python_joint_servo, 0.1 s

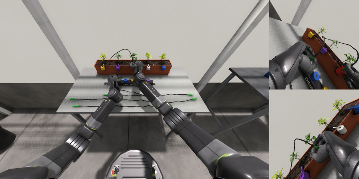R joints 50 -1 -41 62 -40 -37 153, 739 19 140, 76 65 -10, 65 -76 0, 0, tips 18 35 106, 19 55 109, 6 43 74, -10 40 66, -21 40 60. L joints 29 11 -34 93 -39 -55 142, 646 126 78, 88 -41 -24, -42 -91 0, 0, tips 18 -36 107, 19 -55 108, 7 -43 74, -10 -40 66, -21 -39 59. Torso joints 266. Base. Head 0 45. Camera 105 0 533, 66 0 -75, 0 -100 0
right.servo_j([0.875, -0.024, -0.715, 1.089, -0.696, -0.639, 2.672])
right.gripper.move(0.000)
right.move_thumb(0.018, 0.035, 0.106)
right.move_index(0.019, 0.055, 0.109)
right.move_middle(0.006, 0.043, 0.074)
right.move_ring(-0.010, 0.040, 0.066)
right.move_little(-0.021, 0.040, 0.060)
left.servo_j([0.507, 0.200, -0.592, 1.615, -0.680, -0.965, 2.475])
left.gripper.move(0.000)
left.move_thumb(0.018, -0.036, 0.107)
left.move_index(0.019, -0.055, 0.108)
left.move_middle(0.007, -0.043, 0.074)
left.move_ring(-0.010, -0.040, 0.066)
left.move_little(-0.021, -0.039, 0.059)
torso.move(0.266)
base.move(0.000, 0.000, 0.000)
head.move(-0.002, 0.785)

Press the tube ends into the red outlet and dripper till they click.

right.servo_j([0.879, -0.030, -0.724, 1.038, -0.738, -0.612, 2.728])
right.move_thumb(0.020, 0.053, 0.095)
right.move_index(0.022, 0.038, 0.097)
right.move_middle(0.006, 0.043, 0.071)
right.move_ring(-0.010, 0.040, 0.063)
right.move_little(-0.021, 0.040, 0.057)
left.servo_j([0.501, 0.191, -0.593, 1.574, -0.708, -0.937, 2.507])
left.move_thumb(0.020, -0.053, 0.096)
left.move_index(0.023, -0.038, 0.096)
left.move_middle(0.007, -0.043, 0.071)
left.move_ring(-0.010, -0.041, 0.063)
left.move_little(-0.021, -0.039, 0.057)
